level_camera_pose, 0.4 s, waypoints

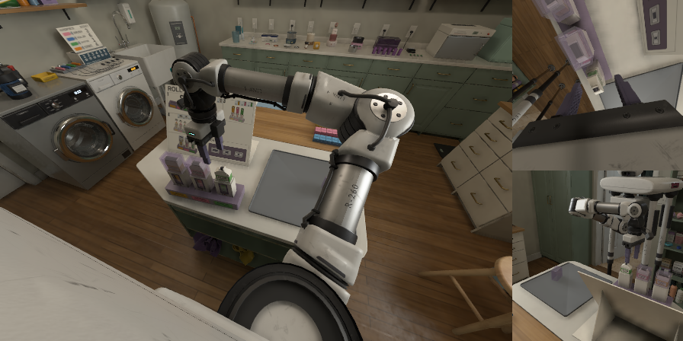R -131 349 394, 1 100 0, 41 0 91, 60. Base. Camera 562, 0 74 68, 100 0 0
R467587349501600500541500591060 B500500500

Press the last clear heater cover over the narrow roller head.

R503587349501600500573499569060
